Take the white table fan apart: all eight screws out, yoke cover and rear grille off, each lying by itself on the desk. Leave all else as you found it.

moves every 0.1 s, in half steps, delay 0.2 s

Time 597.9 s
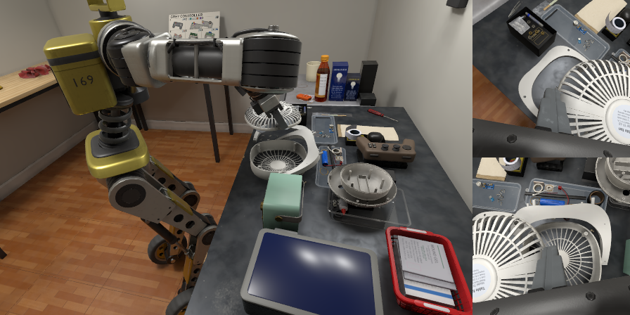C535 R527597422548588505513498401000e510529350 L517596469555582518529502404000e448572516

R498498569504500501500 L505498549496506499500
R498498592504502501500 L508500572
R499498597503502500500 L509500577497506500500
R499498597503502500500e527498603 L509498577498506499500
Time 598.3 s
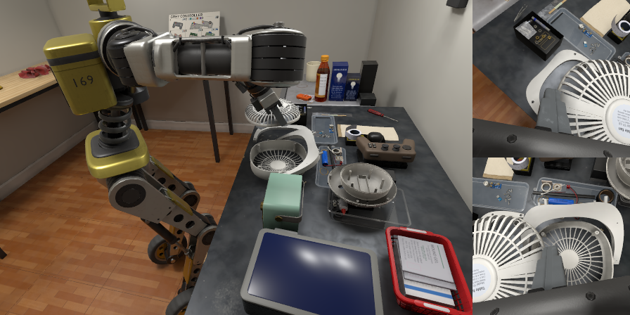C535 R528597430548588505512499401000e513529357 L518597477555582517528501404000e446571521

R499498600504502501500e518498602 L508496579497506498500
R499496600506502499500e511500594 L508498579496506499500
R498496599504502501500 L510498580497508500500
R499496600504502501500 L511498578
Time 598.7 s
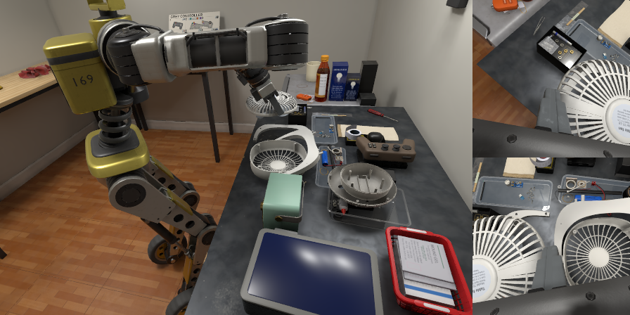C535 R528597449548588503509498400000e519529377 L520597496555582516525501403000e438569532

R499498600503502500500 L510498580497506498500
R499498600503502500500 L510498580497506498500
R498498599506502499500 L510498580498506499500
R499504597506502499500 L509506577498506499500e475494519
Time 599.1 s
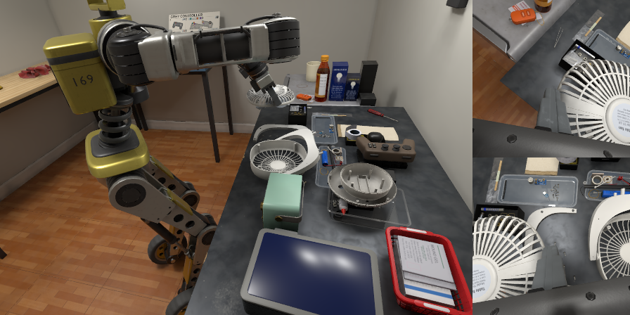C535 R529597468548588501507498400000e519531397 L522597515556582514522501402000e430565541

R499512594504502501500 L510516576496506499500e478500513
R498528589503502500500 L508532569496506499500
R498540579 L508542559498506499500
R498550566503500500500 L508552546
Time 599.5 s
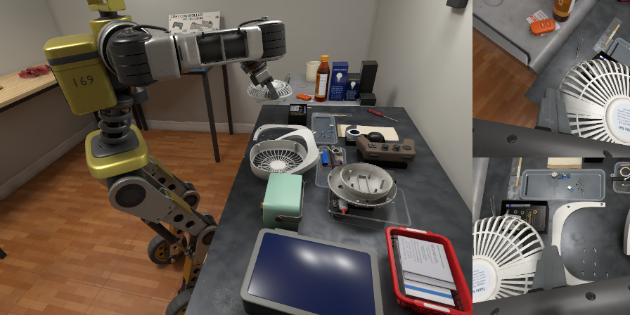C535 R530599486548588500504498400000e514534414 L524599534556582512519501402000e424564545

R497552553 L507554533
R496552535 L505554514
R495548519 L501550498
R497542510506498499500 L503544490
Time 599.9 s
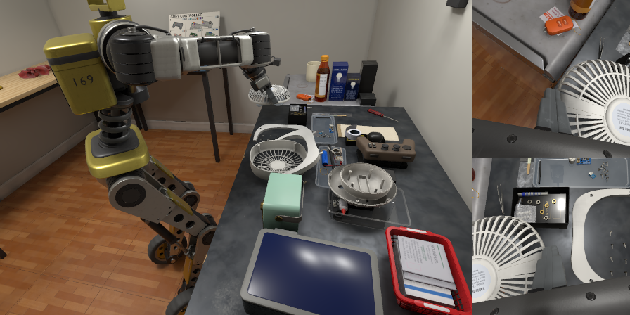C535 R530610497548588499502498400000e507541428 L525610545556582511518501402000e422565546

R496536509 L501540488
R496526509 L502530487
R496518509 L502520487
L502510487
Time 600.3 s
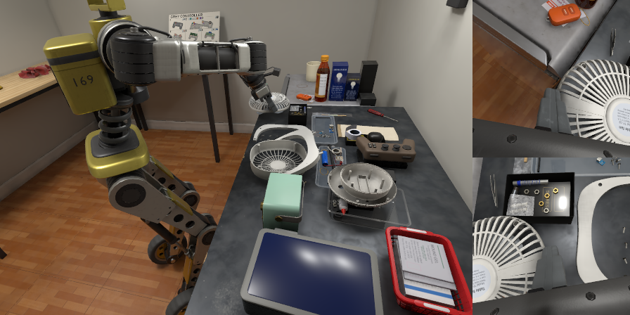C535 R530619498549587500502499400000e505547430 L525619546556582511518501402000e422568544

R496504509
hold
hold
R496500509 L501500488
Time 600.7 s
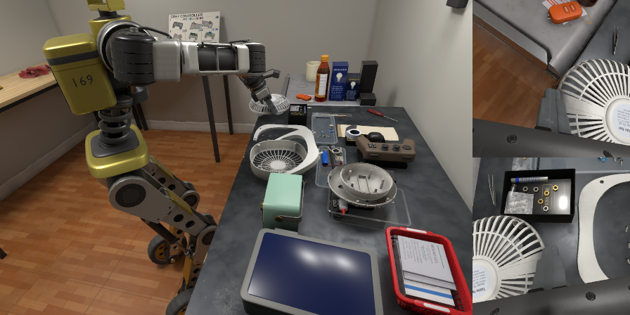C535 R530620498549587500502499400000e504548430 L525620546557582512518502402000e422569543

R494496511 L501496488
R495494514 L500496493
R492494517 L498498496
R492498514 L498502493
